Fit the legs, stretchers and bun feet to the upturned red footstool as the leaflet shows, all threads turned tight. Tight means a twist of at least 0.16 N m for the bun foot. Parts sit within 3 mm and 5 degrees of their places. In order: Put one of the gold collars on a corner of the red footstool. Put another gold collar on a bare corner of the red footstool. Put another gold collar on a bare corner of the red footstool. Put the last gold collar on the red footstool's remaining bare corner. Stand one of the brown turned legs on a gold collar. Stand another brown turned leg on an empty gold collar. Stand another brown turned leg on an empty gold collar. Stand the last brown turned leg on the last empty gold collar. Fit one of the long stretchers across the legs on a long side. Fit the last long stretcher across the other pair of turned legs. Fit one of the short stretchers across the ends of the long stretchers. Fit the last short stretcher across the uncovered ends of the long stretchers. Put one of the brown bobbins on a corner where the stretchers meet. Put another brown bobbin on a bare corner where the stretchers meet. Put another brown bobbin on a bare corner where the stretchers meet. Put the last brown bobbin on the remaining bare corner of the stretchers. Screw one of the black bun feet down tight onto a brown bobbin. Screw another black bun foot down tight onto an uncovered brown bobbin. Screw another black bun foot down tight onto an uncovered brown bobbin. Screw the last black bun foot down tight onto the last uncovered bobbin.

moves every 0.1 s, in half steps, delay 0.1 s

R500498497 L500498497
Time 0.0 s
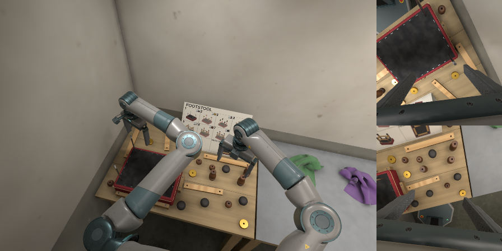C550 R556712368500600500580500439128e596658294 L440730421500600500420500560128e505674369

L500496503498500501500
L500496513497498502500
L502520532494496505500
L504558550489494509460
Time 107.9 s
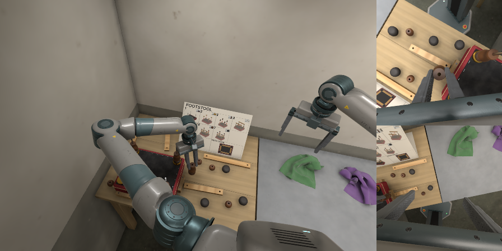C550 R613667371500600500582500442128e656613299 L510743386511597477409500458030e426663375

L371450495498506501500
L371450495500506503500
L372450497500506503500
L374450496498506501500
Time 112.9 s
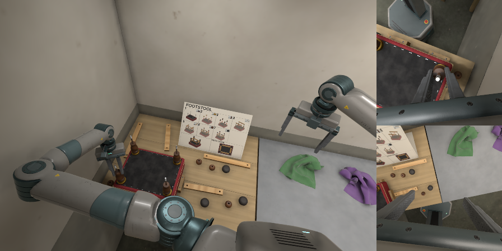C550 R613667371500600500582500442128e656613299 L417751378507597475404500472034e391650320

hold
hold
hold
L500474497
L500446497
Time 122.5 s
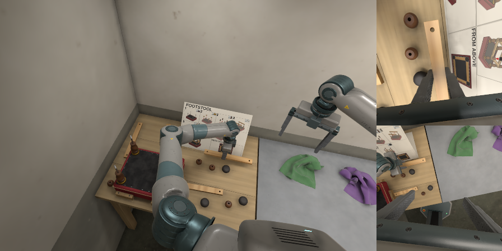C550 R613667371500600500582500442128e656612299 L563777425501600501524499597031e486693392

L483358488
L477358487
L468360485e466436512
L459364481e461436508
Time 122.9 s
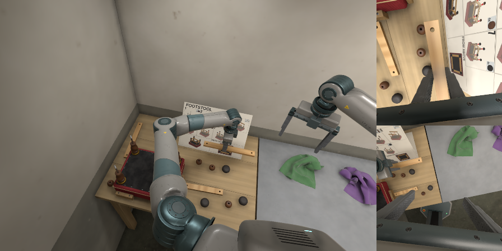C550 R613667371500600500582500442128e656612299 L560753423501600501524499597031e480682395

L447370475e448438503
L434378471e442442498
L417394464
L400412457
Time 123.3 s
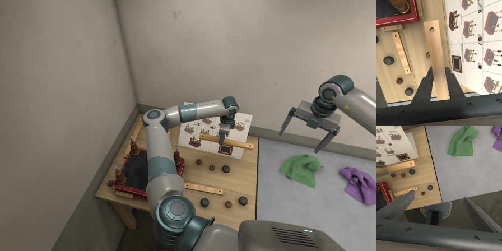C550 R613667371500600500582500442128e656612299 L551732420501600501524499597031e470671396

L386438453
L376462447
L371484447
L370498445
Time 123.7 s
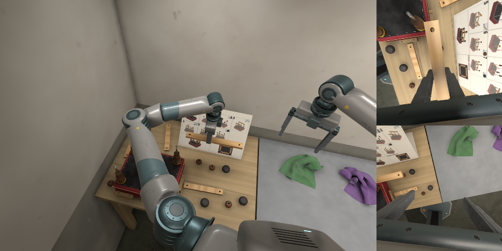C550 R613667371500600500582500442128e656613299 L531722412501600501524499597031e452665391

L370506445
L370508445
L370508445
L370506445
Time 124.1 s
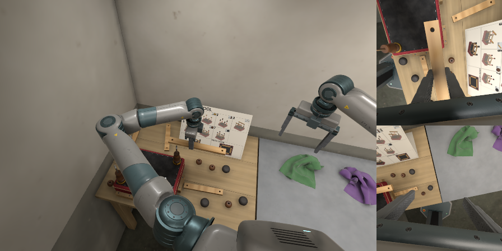C550 R613667371500600500582500442128e656613299 L509723404501600501524499597031e430662379

L370506445
L370506445
L371508447
L371508447e421450381
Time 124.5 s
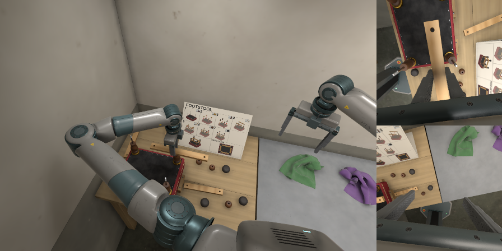C550 R613667371500600500582500442128e657613299 L486725395501600500524500597031e411655361

L371506447e430450377
L370506445e436454372
L370506445
L374506447
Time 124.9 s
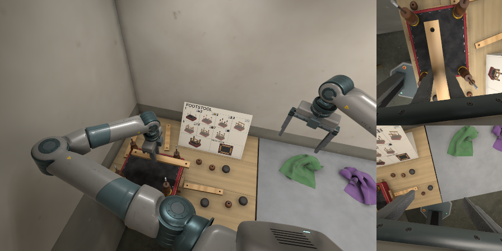C550 R613667371500600500582500442128e656613299 L464727387500600500524500597031e398645339

L393506455
L416504465
L450502479
L476500489
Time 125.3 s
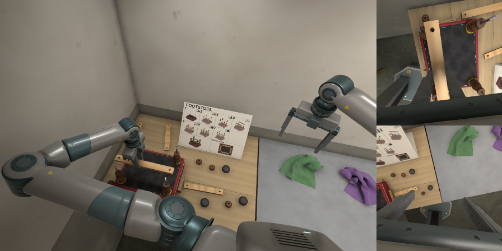C550 R613667371500600500582500442128e657612299 L446728380501600500524500597031e391638319

L493498495
hold
hold
hold
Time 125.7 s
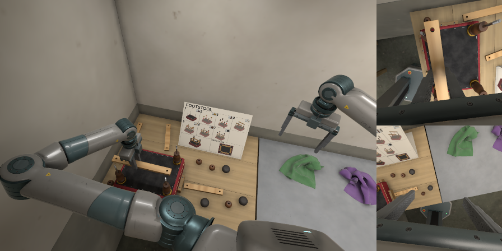C550 R613667372500600500582500442128e657613299 L444728380500600500524500597031e391637317

L497496477
L492496461
L490496455e494494461
L493496462
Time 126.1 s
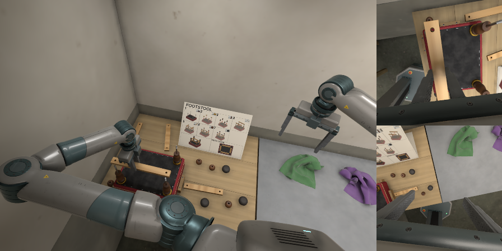C550 R613667371500600500582500442128e657612299 L443728376500600500524500597031e390636314

L497500477
L500504490
L500508497
L500510497
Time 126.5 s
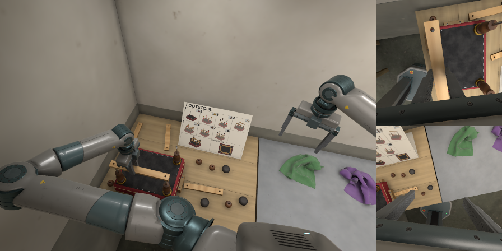C550 R613667371500600500582500442128e656613299 L442729372500600500524500597031e390636310

L500512497
L499512496
hold
hold
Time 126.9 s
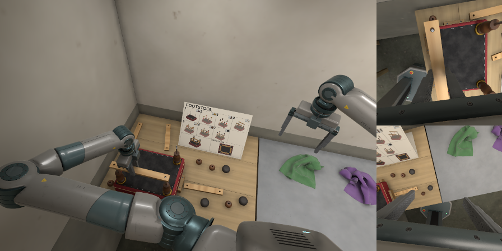C550 R613667371500600500582500442128e656613299 L442731372500600500524500597031e390636311

hold
hold
L502512496
L502526496
L502542496
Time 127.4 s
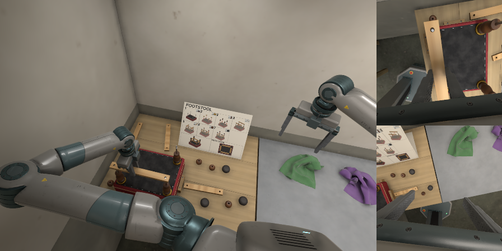C550 R613667371500600500582500442128e656613299 L442733372500600500524500597031e390636311

L502550499
L502554499
L500552497e504518527
L499544496e503516523
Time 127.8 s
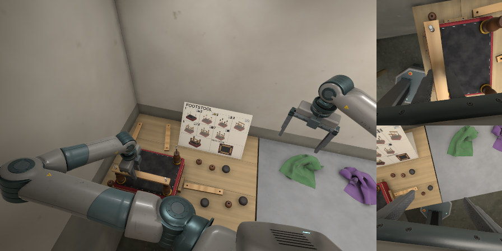C550 R613667371500600500582500442128e656613299 L442742373500600500524500597031e390637315

L499534496501500502514e502514519
hold
hold
L502500496
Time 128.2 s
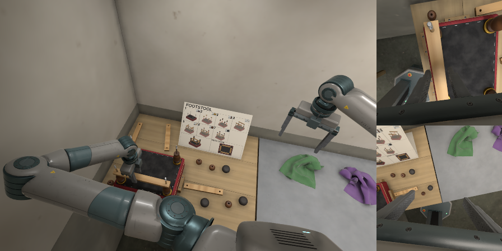C550 R613667371500600500582500442128e656613299 L442747372500600500524500597045e391640317

hold
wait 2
L500476500
L501456507500496500500
L502446542500484500500
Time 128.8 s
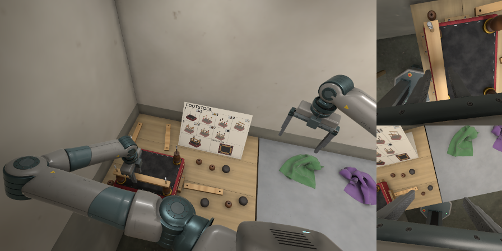C550 R613667371500600500582500442128e656613299 L442746373500600500524500597045e391640317

L505452577500470500500
L507468609500460500500
L507482622500456500500e522536585
L508492626502454499500
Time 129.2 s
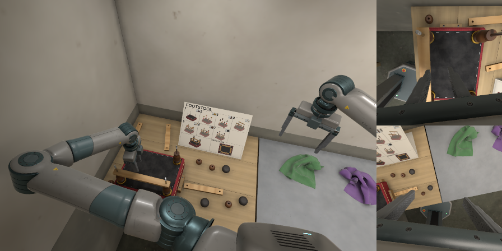C550 R613667371500600500582500442128e656613299 L443739386500600500507500600045e392641323

L507494625502454499500
L505494622501454502500
L502496618501454502500
L498500614501454502500
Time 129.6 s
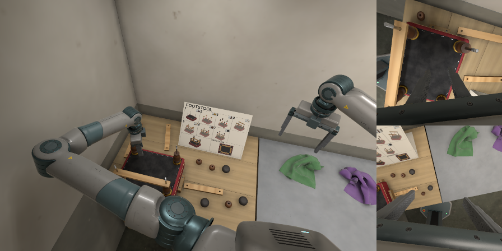C550 R613667371500600500582500442128e656613299 L444738408500600499479501598045e397647338

L492502609503454500500
L484504602503454500500
L478506594501454502500
L468508585501454502500
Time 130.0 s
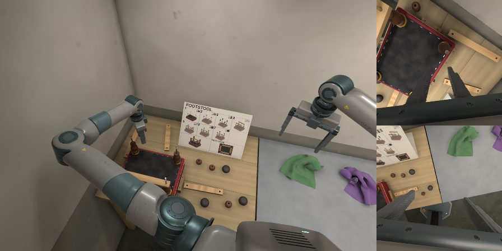C550 R613667371500600500582500442128e656613299 L443739427501600499453501588045e404652351

L460512575502454503500
L447518562502454503500
L435522549502454503500
L425528537501454502500
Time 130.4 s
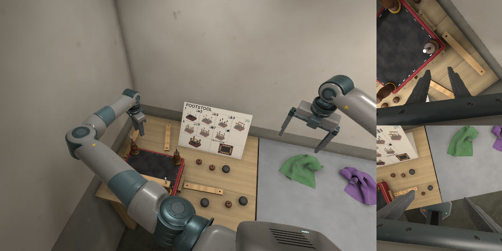C550 R613667371500600500582500442128e656613298 L436742440501600499431501572045e410656360

L420534528503454500500e518510519
L422546521503454500500e519512523
L428560516502458503500e523518525
L446578512502462503500e528526529
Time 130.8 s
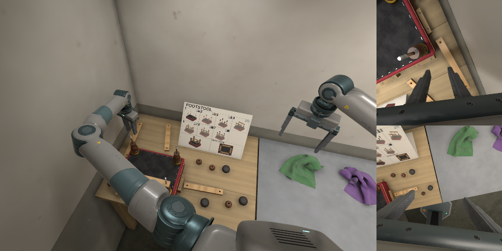C550 R613667371500600500582500442128e657613298 L422749446501600499414501551045e413658363

L459588510501466502500
L471596505501470502500
L478600502501472502500
L484604500501474502500
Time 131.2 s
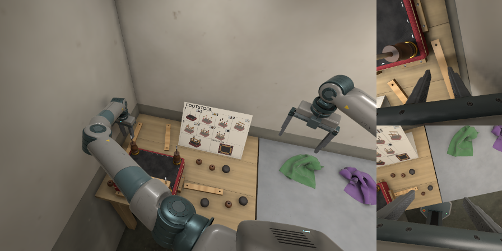C550 R613667371500600500582500442128e657613298 L416765448501600499405501532045e418663368

L492602499501478502500
L495590497501482502500
L499572496501486502500
L499542496
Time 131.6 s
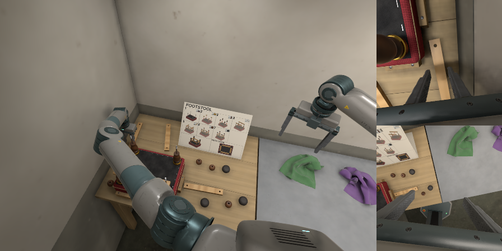C550 R613667371500600500582500442128e657613298 L414782448500600499402500520045e425673373

L500518497
hold
hold
hold
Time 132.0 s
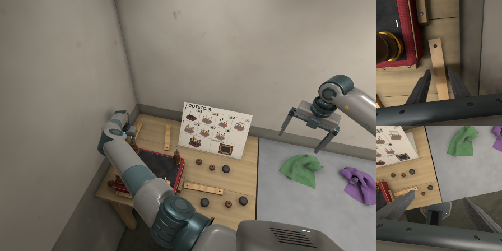C550 R613667371500600500582500442128e657613298 L414786448500600500402500517045e428677374

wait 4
L502494496
hold
hold
hold
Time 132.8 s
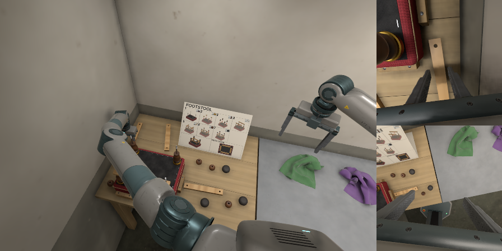C550 R613667371500600500582500442128e657613298 L414786448500600500402500518045e428677374

L502508496
L501522494
L501532494
L502532496
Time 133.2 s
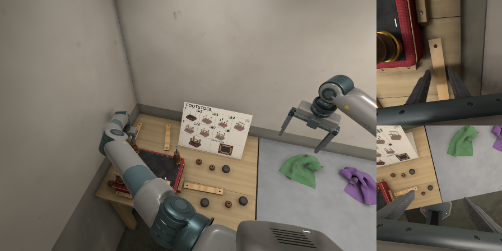C550 R613667371500600500582500442128e657613298 L414788448500600500402500517045e429678374

L500520497
hold
hold
L501496494500500500460
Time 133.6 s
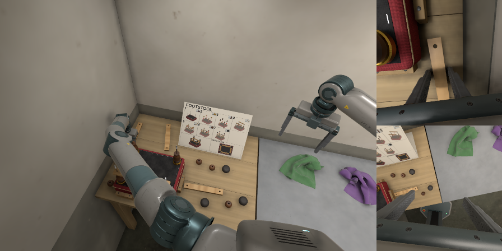C550 R613667371500600500582500442128e657613298 L414792448500600500402500517045e432682376

L501496494500500500460
L502498496500500500460
hold
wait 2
L502476496
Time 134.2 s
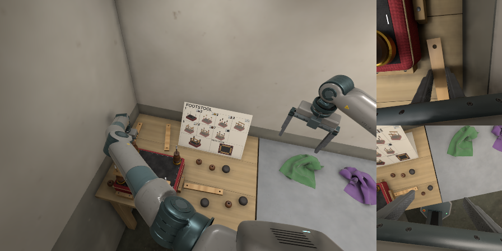C550 R613667371500600500582500442128e657613299 L414792448500600500402500517031e432683376

L502452496500504500500
L502418496502508499500
L508396494502516499500
L514378492502524499500
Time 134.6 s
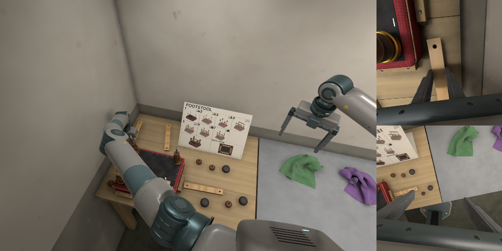C550 R613667372500600500582500442128e657613299 L414786448500600500402500520031e428677374

L520370489500532500500
L525370490500538500500
L531378491499542498500
L535392490499544498500
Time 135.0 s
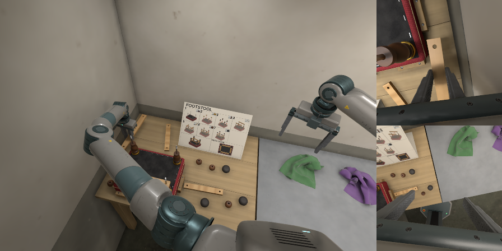C550 R613667371500600500582500442128e657613298 L417765447499600500407499536031e418664368

L541406490499546498500
L543420489500546500500
L546430487500546500500
L547434488500546500500
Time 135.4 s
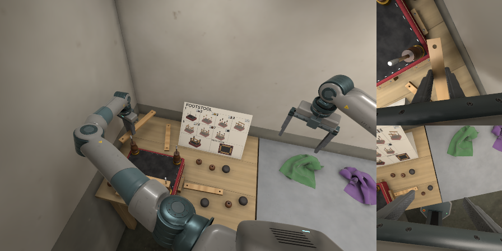C550 R613667371500600500582500442128e657613299 L423749446500600500420500560031e414659364

L547438488500546500500
L546440487500546500500
L542444485500546500500
L542450482500546497500
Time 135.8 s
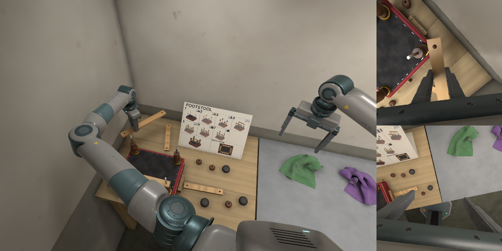C550 R613667371500600500582500442128e657613299 L431738444499600500439500579031e412656362

L539456479499546498500
L536464474499546498500
L533472471500546500500
L528478468500546500500
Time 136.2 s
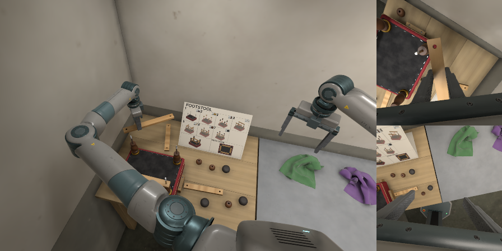C550 R613667371500600500582500442128e657613299 L438731441500600500463500593031e411655360

L525484464500546500500
L524490460499546498500
L523494459499546498500
L522494457500546497500
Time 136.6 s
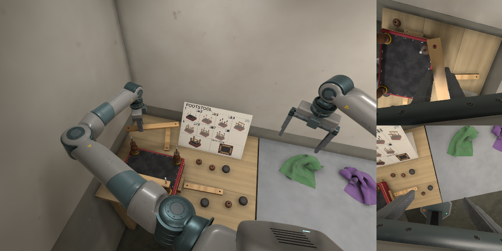C550 R613667371500600500582500442128e657613299 L442728436499600500491500600031e409654357

L520494458502544499500
L518496465500538500500
L513496472500530500500
L509496483
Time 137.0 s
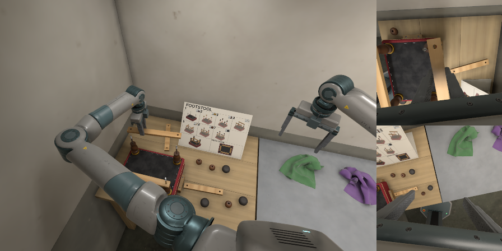C550 R613667371500600500582500442128e657613299 L446728429500600501517500599031e406652354

L505496491499508498500
hold
hold
hold
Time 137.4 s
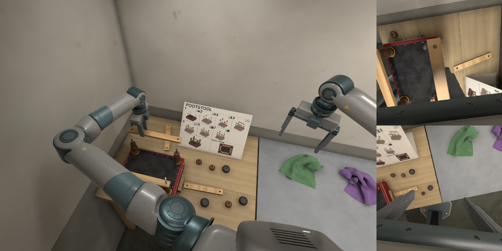C550 R613667371500600500582500442128e657613299 L447728428500600500525500597031e405652353

L497496477e490504487
L493496459e482498474
L490496455e479496468
L491496463e487498480
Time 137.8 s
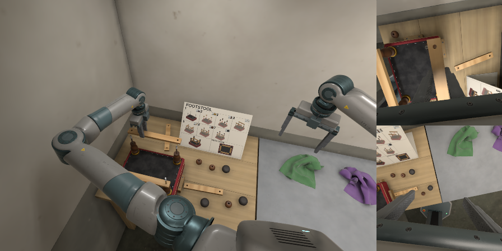C550 R613667372500600500582500442128e656613299 L446728425500600500525500597031e404652351

L495500478
L500504490
L502508496
L502508496
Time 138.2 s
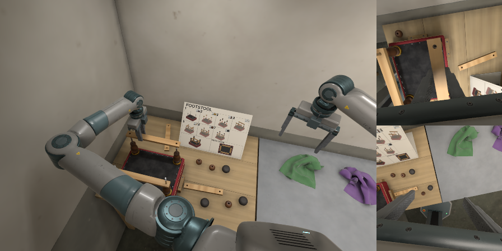C550 R613667371500600500582500442128e657613299 L445728421500600500524500597031e402651347

L500510497
L499510496
L499508496
hold
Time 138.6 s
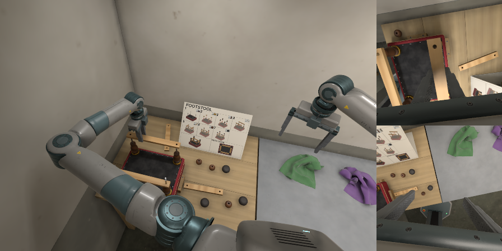C550 R613667371500600500582500442128e657613299 L445731421500600500525500597031e402651348

hold
hold
hold
L502510496
L500526497
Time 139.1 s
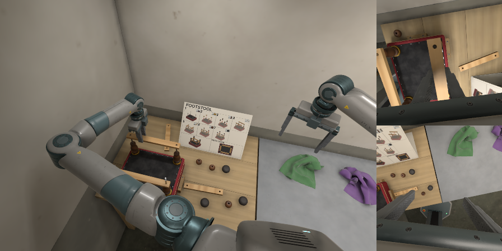C550 R613667371500600500582500442128e657613299 L445732421500600500525500597031e402651348

L500542497
L500550497
L500554497
L500552497
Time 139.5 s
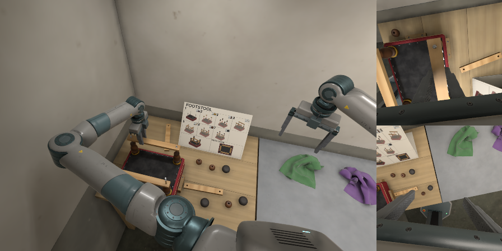C550 R613667371500600500582500442128e657613299 L445738421500600499525500597031e403652349

L502542496
L502532496502500499514
L500518497
hold
